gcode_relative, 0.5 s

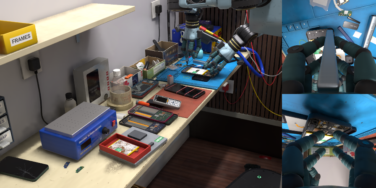R 378 -26 44, 54 47 -70, -65 76 0, 14, tips 19 -15 131, 19 15 131, -19 15 131, -19 -14 131. L 486 -32 82, 1 3 -100, 8 -100 -2, 7, tips 19 13 130, 19 -10 131, -19 -5 130, -19 6 130. Base. Camera -528 1255 645, 66 -62 -42, -70 -71 -5

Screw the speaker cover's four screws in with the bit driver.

T1 G91 G1 X0.0 Y0.0 Z0.0 A0.0 B0.0 C0.0 S19.3
T2 G91 G1 X15.7 Y-15.3 Z-0.7 A0.0 B-0.3 C63.1 S0.0
